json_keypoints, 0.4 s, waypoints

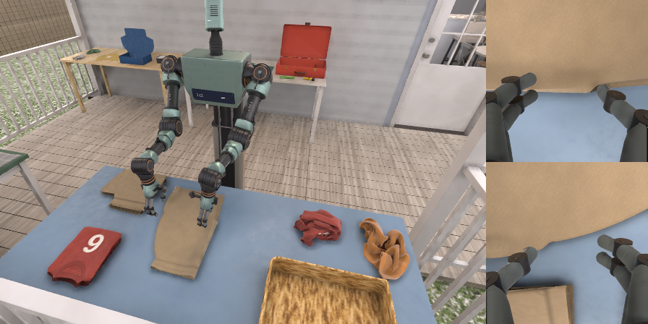R 595 -116 868, 0 12 -99, 100 1 0, 72, tips 0 -45 145, 12 44 146, -12 44 146. L 592 124 868, 1 -12 -99, -100 -1 0, 72, tips 0 45 146, 12 -44 146, -12 -44 147. Base. Camera 1316 484 1761, -78 -21 -59, -27 96 1
{"right": {"points": [594.5, -129.9, 987.6, 548.6, -116.1, 868.4, 640.5, -115.6, 868.4], "thumb": [0.0, -44.9, 145.2], "index": [11.5, 44.0, 146.4], "middle": [-11.5, 44.2, 146.4]}, "left": {"points": [591.4, 138.7, 987.3, 546.0, 123.6, 868.0, 638.1, 124.1, 868.5], "thumb": [0.0, 45.2, 145.6], "index": [11.5, -44.0, 146.4], "middle": [-11.5, -44.0, 146.9]}, "base": [0.0, 0.0, 0.000]}

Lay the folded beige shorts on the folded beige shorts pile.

{"right": {"points": [596.0, -130.4, 986.5, 549.7, -116.5, 867.5, 641.8, -116.0, 867.3], "thumb": [0.0, -45.2, 145.2], "index": [11.5, 44.3, 146.4], "middle": [-11.5, 43.9, 146.4]}, "left": {"points": [593.1, 138.4, 986.5, 547.3, 123.3, 867.3, 639.8, 123.8, 867.5], "thumb": [0.0, 45.5, 145.6], "index": [11.5, -43.9, 146.3], "middle": [-11.5, -44.8, 146.7]}, "base": [-31.8, -15.2, 0.051]}
